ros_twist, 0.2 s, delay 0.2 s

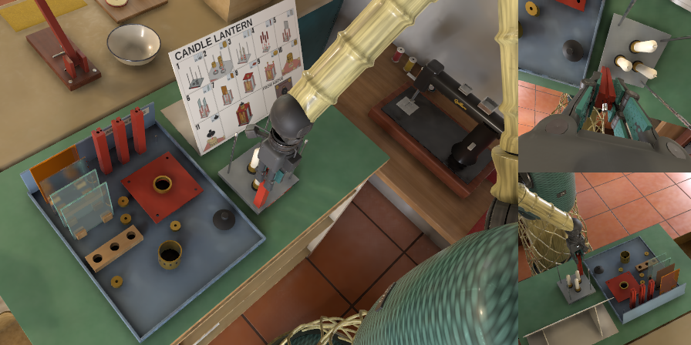R 534 -141 162, 0 0 -100, -15 -99 0, 22. Base. Camera 356 394 1056, 19 -50 -85, -79 -59 17

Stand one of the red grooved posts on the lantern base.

twist: {linear: {x: 0.000, y: 0.000, z: 0.000}, angular: {x: 0.00, y: 0.00, z: 0.00}}
gripper: {position: 0.036}
cmd_vel: {linear: {x: 0.000, y: 0.000}, angular: {z: 0.00}}
